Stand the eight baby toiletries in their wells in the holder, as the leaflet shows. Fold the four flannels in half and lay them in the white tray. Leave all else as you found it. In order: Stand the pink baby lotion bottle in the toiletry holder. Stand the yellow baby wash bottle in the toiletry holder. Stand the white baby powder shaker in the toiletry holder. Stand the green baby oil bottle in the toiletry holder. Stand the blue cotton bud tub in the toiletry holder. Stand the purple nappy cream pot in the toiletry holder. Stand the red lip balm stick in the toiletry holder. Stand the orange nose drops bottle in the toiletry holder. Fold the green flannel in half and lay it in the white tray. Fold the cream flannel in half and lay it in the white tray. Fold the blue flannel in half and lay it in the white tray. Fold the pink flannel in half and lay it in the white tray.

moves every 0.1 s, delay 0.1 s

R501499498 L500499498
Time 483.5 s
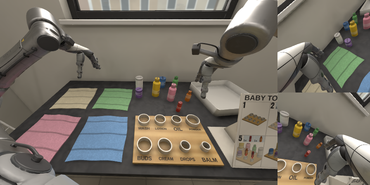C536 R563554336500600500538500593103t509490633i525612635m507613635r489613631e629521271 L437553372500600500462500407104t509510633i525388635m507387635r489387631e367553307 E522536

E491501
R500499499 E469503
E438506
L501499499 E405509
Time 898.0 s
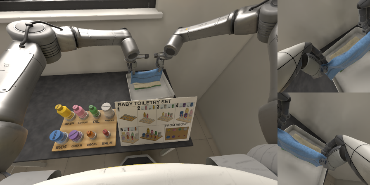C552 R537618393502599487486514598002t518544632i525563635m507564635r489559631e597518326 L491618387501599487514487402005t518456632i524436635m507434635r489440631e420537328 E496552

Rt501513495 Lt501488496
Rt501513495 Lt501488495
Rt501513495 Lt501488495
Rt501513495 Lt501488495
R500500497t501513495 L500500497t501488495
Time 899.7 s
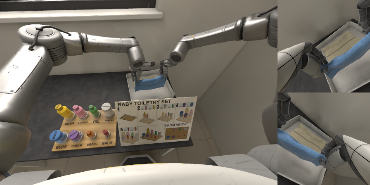C552 R545625381504598479480521596002t518544632i525563635m507563635r489559631e605521323 L499625372504598480519479404005t518456633i524436635m507434635r489440631e424540329 E496552

R506508488498499499500t501513495 L506508486498499499500t501488495
R504510489498499499500t501513495 L504510488498500500500t501488495
R503512490t501513495 L503512489498500500500t501488495
R503513490498500500500t501513495 L503514490498500499500t501488495
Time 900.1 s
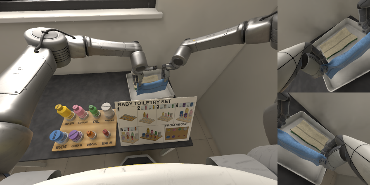C552 R548630377505597477480524595002t518544632i525563635m507563635r489559631e607523322 L502630367505597477520476405005t518456632i524436634m507434635r489440631e426543330 E496552

R503513490t501513495 L503513491t501488495
R502513489499500499500t501513495 L502512490499500500500t501488495
R502512488t501513495e497505503 L502512488t501488495
R502510488t501513495e498504502 L502511487t501488495
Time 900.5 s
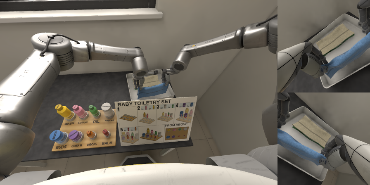C552 R549636372506597475480526595002t518544632i525563635m507563635r489559631e607525323 L503636362505597475520475405005t518456632i524436634m507435635r489440631e427547330 E496552

R502508487t501513495e500504501 L502509487t501488495
R502507487t501513495e501503500 L502507487t501488495
R502506489t501513495 L502506489t501488495
R501504491499500500500t501513495 L501505492t501488496
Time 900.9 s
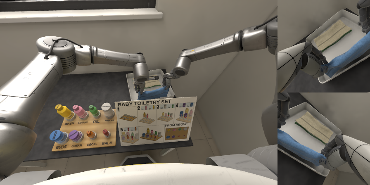C552 R550640368506597475480525595002t518544632i525563635m507563635r489559631e607525322 L504640358505597475520475405005t518456632i524436634m507435635r489440631e428549330 E496552

R500502494t501513495 L500502495t501488496
Rt501513495 L499501496t501488496
R499500498t501513495 Lt501488495
Rt501513495 Lt501488495
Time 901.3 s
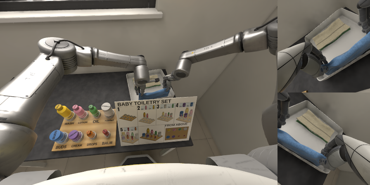C552 R551641366506596474480526594002t518544632i525563635m507563635r489559631e608526322 L505641356505597475520475405005t518456633i524436634m507435635r489440631e428550330 E496552

Rt501513495 Lt501488495
Rt501513495 Lt501488495
Rt501513495 Lt501488495
Rt501513495 Lt501488495
R499498498t501513495 L500498499t501488495
R499497498t501513495 L500497499t501488495
R499496498t501513495 L499496499t501488495
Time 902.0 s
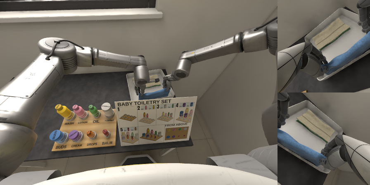C552 R551640366506596474480526594002t518544632i525563635m507563635r489559631e608526322 L505640356505597475520475405005t518456632i524436634m507435635r489440631e429549330 E496552

R499495498t501513495 L499495499499499499500t501488495
R499493499501500500500t501513495 L499493498t501488496
R499492499t501513495 L499493498500500500500t501488496
R499493498t501513495 L500493499t501488496
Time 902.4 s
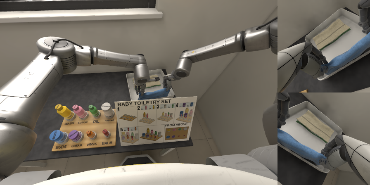C552 R551639366505597475480525595002t518544632i525563635m507563635r489559631e609524321 L505639356506596474520474406005t518456633i524436634m507435635r489440631e428548330 E496552

R500494498t501513495 L500494499t501488495
R500496498t501513495 L499495499t501488495
R499497499t501513495 Lt501488495
Rt501513495 L499498499t501488495
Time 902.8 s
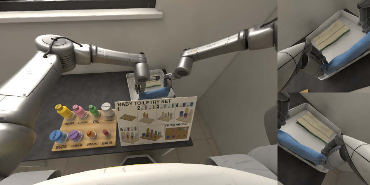C552 R551637366505597475480525595002t518544632i525563635m507563635r489559631e609523321 L505637356505597474520474406005t518456632i524436634m507435635r489440631e428547330 E496552

Rt501513495 Lt501488495
Rt501513495 Lt501488495
Rt501513495 Lt501488495
Rt501513495 L499499499t501488495
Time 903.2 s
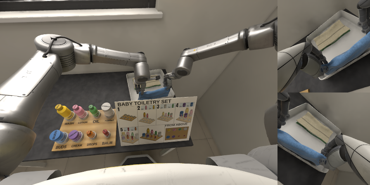C552 R551637366505597475480526595002t518544632i525563635m507563635r489559631e609523321 L505636356505597474520474406005t518456633i524436634m507435635r489440631e428547330 E496552

Rt501513495 Lt501488495
Rt501513495 Lt501488496
Rt501513495 Lt501488496
R499500498t501513495 L499500499t501488496
R499502499t501513495 L499502500t501488495
R499504500t501513495 L499505501t501488495
R498506502t501513495 L498507502t501488495
R498508503t501513495 L498508503t501488495
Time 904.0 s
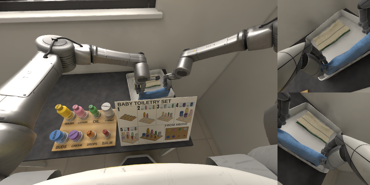C552 R551639367505597475480526595002t518544632i525563635m507563635r489559631e608525322 L505639357505596474520474406005t518456632i524436634m507435635r489440631e428549330 E496552

R497508504t501513495 L498508504t501488495
R497508505t501513495 L498509505t501488495
R498509505t501513495 L497509505t501488495
R498509505t501513495 L497509505t501488495
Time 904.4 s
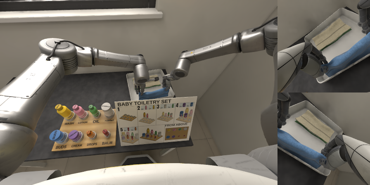C552 R550643369506597475480526594002t518544632i525563635m507563635r489559631e606528324 L504643360505596474520474406005t518456632i524436634m507435635r489440631e429551330 E496552

R498508505t501513495 L498509505t501488495
R498508506t501513495 L498508506t501488496
R497508506t501513495 L497508506t501488496
R497508506t501513495 L497508506t501488496
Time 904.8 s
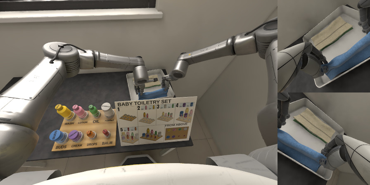C552 R550647372506597475480526594002t518544632i525563635m507563635r489559631e604532325 L504647362505596474520474406005t518456633i524436634m507435635r489440631e429554329 E496552

R497508506t501513495 L497508507501500499500t501488495
R498508506501500500500t501513495 L498508507t501488495
R498507506t501513495 L497508507501500500500t501488495
R498507507t501513495 L497507506t501488495
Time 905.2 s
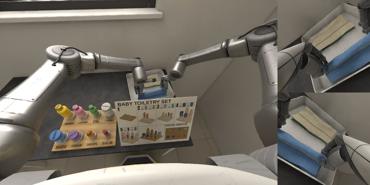C552 R549651376505597475480525595002t518544632i525563635m507563635r489559631e602536327 L503651366506597475520474405005t518456632i524436634m507435635r489440631e430557329 E496552

R497508507501500500500t501513495 L498507506501500500500t501488495
R497508506t501513495 L498508507t501488495
R497507507t501513495 L497508507501499500500t501488495
R497507507501500501500t501513495 L497507507t501488495
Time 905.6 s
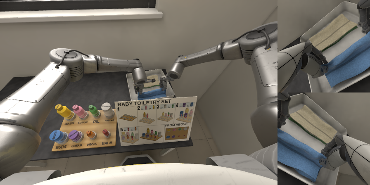C552 R548655379505597476480525595002t518544632i525563635m507563635r489559631e600540328 L502655369506597475520475405005t518456632i524436634m507435635r489440631e431560329 E496552

R498507507t501513495 L497507507502500500500t501488495
R498506507502500500500t501513495 L497507508t501488496
R497506507t501513495 L497506507t501488496
R497505506t501513495 L497505507501500500500t501488495
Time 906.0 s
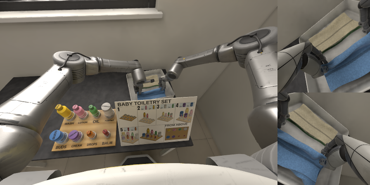C552 R547658383505597477480523595002t518544632i525563635m507563635r489559631e598544329 L501658374505597477520476405005t518456633i524436634m507435635r489440631e432562328 E496552

R498504505501500500500t501513495 L498504506t501488495
R498502504t501513495 L498503503t501488495
R498501502t501513495 L499501501501500500500t501488495
Rt501513495 L499500501t501488495
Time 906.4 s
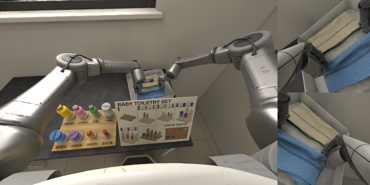C552 R547660386505597478480523595002t518544632i525563635m507563635r489559631e597546330 L501660376505597477520477405005t518456632i524436634m507435635r489440631e433564328 E496552

Rt501513495 L499499500t501488495
R499499498t501513495 Lt501488496
Rt501513495 Lt501488496
Rt501513495 Lt501488495
R499497497t501513495 L499497498t501488495
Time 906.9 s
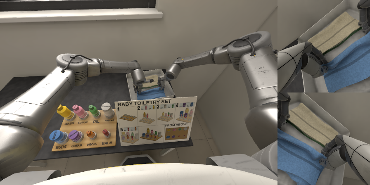C552 R547660386505597478480523595002t518544632i525563635m507563635r489559631e597546330 L501660376505597478520477405005t518456632i524436634m507435635r489440631e434564328 E496552

R500495496t501513495 L499495496t501488495
R500493495499500500500t501513495e500497500 L500493494499500500500t501488495
R500491493498500500500t501513495 L500491493498500500500t501488495
R500488491498500499500t501513495 L500489492498500500500t501488495
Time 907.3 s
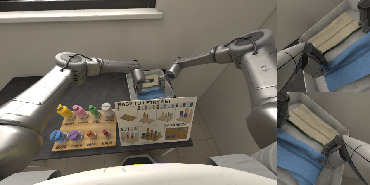C552 R547658384505597477480524595002t518544632i525563635m507563635r489559631e598544329 L501658374505597477520476405005t518456632i524436634m507435635r489440631e433562328 E496552

R501487490498500499500t501513495 L501488491497500499500t501488495
R501487490497500499500t501513495 L501487490497500499500t501488496
R501487490t501513495 L501486490497500500500t501488496
R500486490497500500500t501513495 L501486491497500500500t501488496
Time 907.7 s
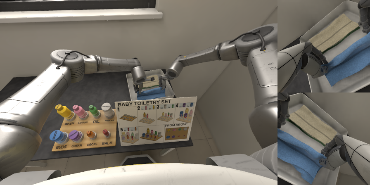C552 R548653380506596474480527594002t518544632i525563635m507563635r489559631e600539328 L502653371506596473520472406005t518456633i524436634m507435635r489440631e431559329 E496552

R501487490497500499500t501513495 L501487490497500499500t501488495
R501487490497500499500t501513495 L501487490497500499500t501488495
R501487490497500499500t501513495 L501487490497500499500t501488495
R501487489496500499500t501513495 L501488489497500499500t501488495
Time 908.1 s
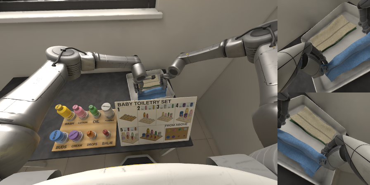C552 R549648376507595470480531593002t518544633i525562635m507563635r489559631e603535327 L503648367507595469520468407005t518456633i524436634m507435635r489440631e429556329 E496552

R501487489496500499500t501513495 L501488489496500500500t501487495
R501487490496500499500t501513495 L501487490496500500500t501487495
R501488490496500499500t501513495 L502487490496500499500t501487495
R501488489496500499500t501513495 L501488489496500499500t501487495
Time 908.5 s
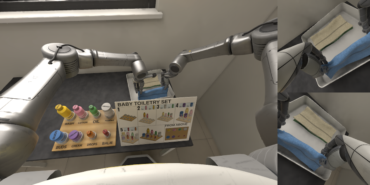C552 R550643372508593464481537591002t518544633i525562635m507563635r489559631e605532325 L503642362508593464519463409005t518456633i524436634m507435635r489440631e428553329 E496552

R501488489496500499500t501513495 L501489489496500499500t501487496
R501489488496500499500t501513495 L501490488496500499500t501487496
R502491488496500499500t501513495 L501491488496500499500t501487495
R501493488497500499500t501513495 L501493489497500499500t501487495i499509498m499505499
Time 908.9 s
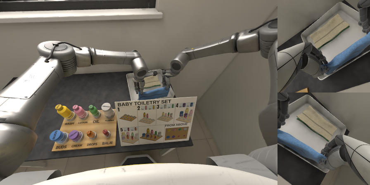C552 R551638367509591459481542589002t518544633i525562635m507563635r489559631e607529323 L504638358509591459519458411005t518456633i524436634m507435635r489440631e426552329 E496552

R501495490497500499500t501513495 L502494490497500499500t501487495
R501496492t501513495 L501496492497500500500t501487494m500506498r500501500
R500497494498500500500t501513495 L500498494t501485494i499509497
R500498496t501513495 Lt501485494i499509497r500501500
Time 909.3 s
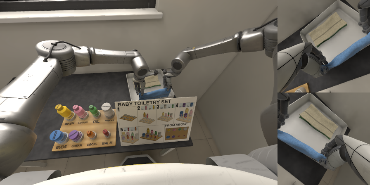C552 R551637364509589456482545587002t518544633i525562635m507563635r489559631e608528323 L505637354509589456519455413004t517457633i524437635m507436635r489440631e426551329 E496552

Rt501513495 L499499498t501485494
Rt501513495 Lt501485494
Rt501513495 Lt501485494
Rt501513495 Lt501485494
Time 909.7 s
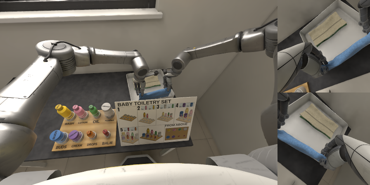C552 R551637364509589456482545587002t518544633i525562635m507563635r489559631e608528322 L505637354509589456519455413004t517457633i524438635m507436635r489441631e426551329 E496552

Rt501513495 Lt501485494
Rt501513495 Lt501485494
Rt501513495 Lt501485494
Rt501513495 Lt501485494
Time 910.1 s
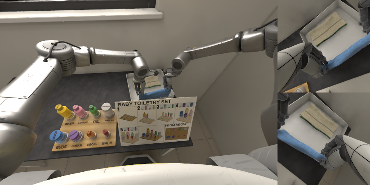C552 R551637364509589456482545587002t518544633i525562635m507563635r489559631e608528322 L505637354509589456519455413004t517457633i524438635m507436635r489441631e426551329 E496552

R499499499t501513495 Lt501485494
R499499500t501513495 L499499500t501485494
R498500502t501513495 L499500502t501485494
R498502505t501513495 L498502504500500499500t501485494
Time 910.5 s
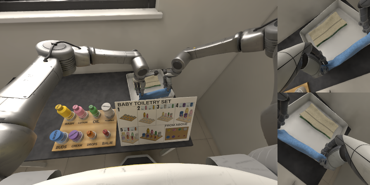C552 R551637365509589455482545587002t518544633i525562635m507563635r489559631e608529323 L505637355509589456519455413004t517457633i524438635m507436635r489441631e426552329 E496552

R497502506t501513495e491504506 L497503506t501485494
R497502508t501513495e491505506 L496503508t501485494
R496503509t501513495 L497503509t501485494
R497504509t501513495 L497503509t501485494
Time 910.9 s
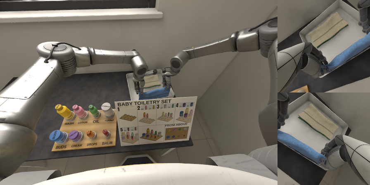C552 R550639369509589455482546587002t518544633i525562635m507563635r489559631e605530325 L504638359510589455519454413004t517457633i524438635m507436635r489441631e426553329 E496552

R497503509t501513495 L497503510t501485494
R497502510t501513495 L497503510t501485494
R497502510501499499500t501513495 L497503510t501485494
R497503509t501513495 L497503509t501485494
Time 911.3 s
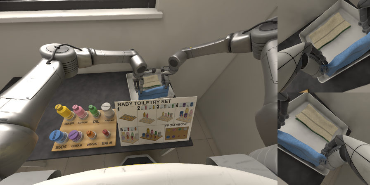C552 R549640374510589456481545587002t518544633i525562635m507563635r489559631e603533326 L503640364510589455519454413004t517457633i524438635m507436635r489441631e427555329 E496552

R497503509501500500500t501513495 L497503509t501485494
R497504509t501513495 L497504508501500500500t501485494
R497505508502500500500t501513495 L497505507502500500500t501485494
R497506507t501513495 L497506507502500500500t501485494
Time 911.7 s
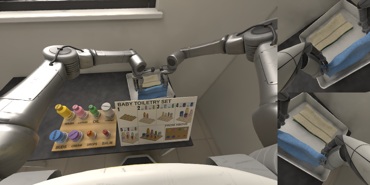C552 R548642378510590457481544588002t518544633i525562635m507563635r489559631e600536328 L502642368509589456519455413004t517457633i524438635m507436635r489441631e428556329 E496552

R497507506503500501500t501513495 L497507506503500500500t501485494
R498508505503500501500t501513495 L497508506503500501500t501485494
R498507505503500501500t501513495 L498508505503500501500t501485494
R498507505503500500500t501513495 L498508505503500500500t501485494
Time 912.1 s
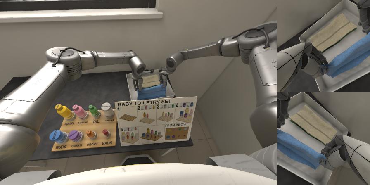C552 R548646381509591460481541589002t518544633i525562635m507563635r489559631e599539329 L502646371508591459519459411004t517457633i524437635m507436635r489441631e430558329 E496552

R498508505503500500500t501513495 L498508506503500500500t501485494
R497509505503500501500t501513495 L498508505503500500500t501485494
R497508505504500501500t501513495 L498508504504500500500t501485494
R498508504504500501500t501513495 L498508504504500501500t501485494
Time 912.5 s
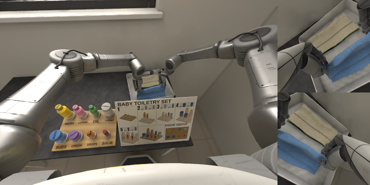C552 R547651384508593465480536591002t518544633i525562635m507563635r489559631e598542329 L501651374508593464519463409004t517457633i524437635m507436635r489441631e431560329 E496552

R499509503504500500500t501513495 L498509503504500501500t501485495
R498509503504500500500t501513495 L498510503504500501500t501485494
R498509503504500501500t501513495 L498509503504500501500t501485494
R498510503504500501500t501513495 L498509503504500500500t501485495
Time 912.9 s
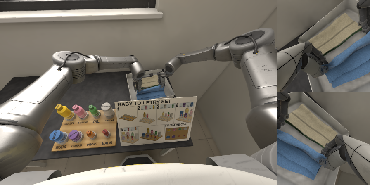C552 R547656386507595469480531593002t518544633i525562635m507563635r489559631e597544330 L501655376507595469520469407004t517457633i524437635m507436635r489441631e433562328 E496552

R498509502504500501500t501513495i498491497 L498509503504500500500t501485495
R498507502504500501500t501513495 L498508502504500501500t501485495
R499506502503500500500t501513495 L499506501503500501500t501485494i499510496m499507498r500501500
R500504500502500500500t501513495 L499504501502500500500t501485494
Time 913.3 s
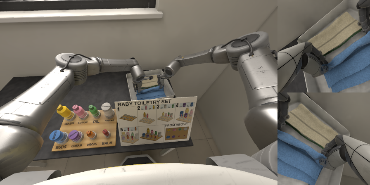C552 R546659388506596474480527594002t518544633i525562635m507563635r489559631e595547330 L500659378506596474520473406004t518456633i525437635m506435636r489441631e434563328 E496552

R499502499502500500500t501513495 L499502501502500500500t501485494
Rt501513495 Lt501485494
R498499499t501513495 Lt501485494
Rt501513495 L499499498t501485494
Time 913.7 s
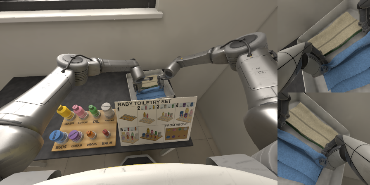C552 R546660388506597475479525594002t518544633i525563635m507563635r489559631e595547331 L500660378506597475520474405004t518456633i525436635m506435636r489442631e434564328 E496552

Rt501513495 Lt501485494
Rt501513495 Lt501485494
R500497497499500500500t501513495 L499497498499500500500t501485494
R500495496t501513495 L499495497t501485494
R500492494498500500500t501513495 L500492495498500499500t501485494
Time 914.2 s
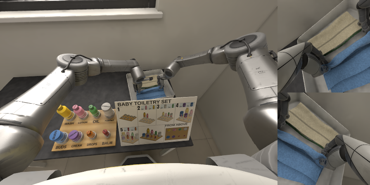C552 R546659388506596474479526594002t518544633i525562635m507563635r489559631e596547330 L500659378506596474520473406004t518456633i525436635m506435636r489442631e434563328 E496552

R500490493497500499500t501513495 L501490493497500499500t501485494
R501488492497500499500t501513495e500494500 L500489492497500500500t501485494e501500501
R501487492497501499500t501513495 L500488492496500500500t501485494
R500487492496501499500t501513495 L501487491496500499500t501485494
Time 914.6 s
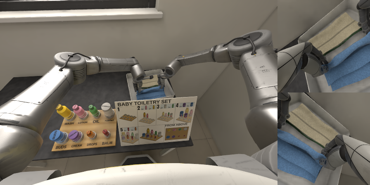C552 R547655385507595470480531593002t518544633i525562635m507563635r489559631e597543330 L501655375506595469520469407004t517456633i525437635m506435636r489442631e432562328 E496552

R501488491496500499500t501513495 L501487491496500499500t501485494
R501487490496500499500t501513495 L501487491496500499500t501485494
R501487490496500499500t501513495 L500487491496500499500t501485494
R501487490496500499500t501513495 L500488490496500499500t501485494
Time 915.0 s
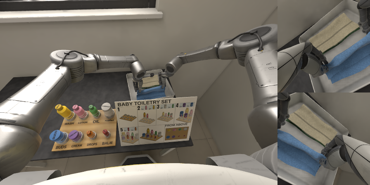C552 R548650381508593465481536591002t518544633i524562635m507563635r489559631e599539329 L501649371508593464520463409004t517457633i525437635m506436636r489442631e430559329 E496552

R501488490495500499500t501513495 L501489490496500499500t501485494
R501488490495500499500t501513495 L502488490495500499500t501485494
R501488490496500499500t501514495 L501488490495500499500t501485494
R501488489496500499500t501514495 L501489489496500499500t501484494
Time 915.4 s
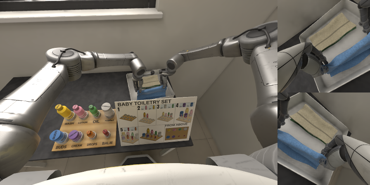C552 R548645377509591459481542589002t518544633i524562635m507563635r489559631e601536328 L502645368509591459519458411004t517457633i525437635m506436636r489442631e429557329 E496552

R501489489496500499500t501514495r500499500 L501490489497500499500t501484494
R501492490t501514495m500495499 L501492490497500499500t501484494
R501494491498500500500t501514495 L501494491t501484494
R501495493t501514494 L500496493499500500500t501484494
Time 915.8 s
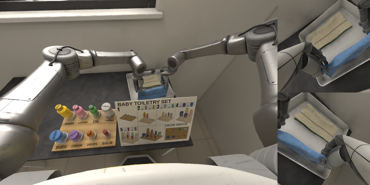C552 R549642373509589455482546587002t518544633i524562635m507563635r489558631e603534326 L503642364510589455519454413004t517457634i525437635m506436636r489442631e427556329 E496552

R500496495t501515495i499490497m499495498r500499500 L500497495499500500500t501484494
R499498497499500499500t501515495 Lt501484494
Rt501515495 Lt501484494
R499499499t501516494i498489496m500494498r500499500 Lt501484494
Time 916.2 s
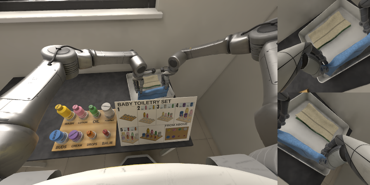C552 R550641372510588454482547586002t518544634i525562636m506562635r489557631e603533326 L503641362510588454519453414004t517457634i525437635m506436636r489442631e427556329 E496552

Rt501516494 Lt501484494
Rt501516494r500499500 Lt501484494
Rt501516494 Lt501484494
Rt501516494r500499500 Lt501484494
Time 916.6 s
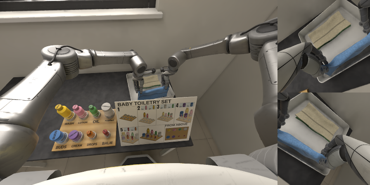C552 R550641372510588454482547586002t517544634i525562635m506562636r489557631e603533326 L503641362510588454519453414004t517457634i525437635m506436636r489442631e427556329 E496552

Rt501516494 Lt501484494
R499500499501500500500t501516494 L499500499t501484494
R499502500t501516494 L499502500501500500500t501484494
R499505501501500501500t501516494 L499505500t501484494
